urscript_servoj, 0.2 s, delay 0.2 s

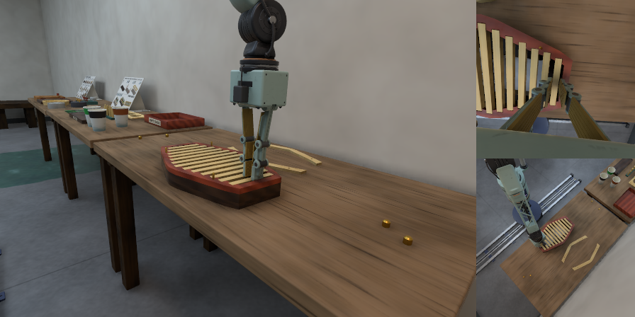R joints 21 46 105 0 29 -16, 746 -274 82, 0 0 -100, -7 -100 0, 20. Torso joints 144. Camera 273 -741 307, 64 71 -29, 75 -66 4
servoj([0.3634, 0.8055, 1.8289, -0.0083, 0.5097, -0.2878])
rq_move(226)
set_torso([0.144])

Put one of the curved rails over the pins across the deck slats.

servoj([0.3063, 0.7922, 1.7618, -0.0041, 0.5865, -0.0260])
rq_move(197)
